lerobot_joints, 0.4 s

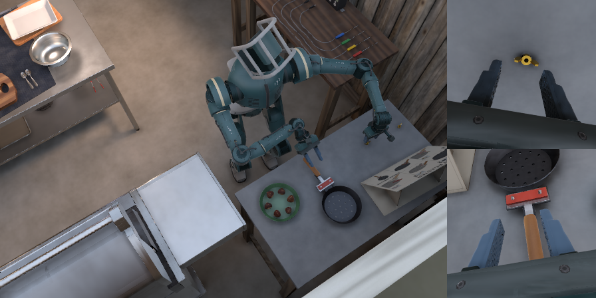R joints 78 3 -88 104 24 -91 -94, 484 112 1024, 79 18 -58, 21 -98 0, 46. L joints 63 70 -60 89 -99 94 19, 458 446 955, 0 0 -100, 4 -100 0, 48. Torso joints 415. Base. Camera 1058 -484 2849, -40 10 -91, 37 93 -6
{"right_j1.pos": 78.2, "right_j2.pos": 2.6, "right_j3.pos": -88.0, "right_j4.pos": 103.6, "right_j5.pos": 24.4, "right_j6.pos": -90.7, "right_j7.pos": -94.2, "right_grip.pos": 42, "left_j1.pos": 63.1, "left_j2.pos": 69.7, "left_j3.pos": -60.1, "left_j4.pos": 89.0, "left_j5.pos": -99.0, "left_j6.pos": 94.2, "left_j7.pos": 19.1, "left_grip.pos": 44, "t1.pos": 415.2, "forward.pos": 0.0, "left.pos": 0.0, "turn_left.pos": 0.0}

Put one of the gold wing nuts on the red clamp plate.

{"right_j1.pos": 75.8, "right_j2.pos": 2.8, "right_j3.pos": -91.2, "right_j4.pos": 102.6, "right_j5.pos": 21.2, "right_j6.pos": -88.4, "right_j7.pos": -92.8, "right_grip.pos": 42, "left_j1.pos": 63.2, "left_j2.pos": 69.6, "left_j3.pos": -60.1, "left_j4.pos": 89.0, "left_j5.pos": -99.0, "left_j6.pos": 94.2, "left_j7.pos": 19.1, "left_grip.pos": 44, "t1.pos": 415.2, "forward.pos": -0.1, "left.pos": 0.0, "turn_left.pos": 0.0}
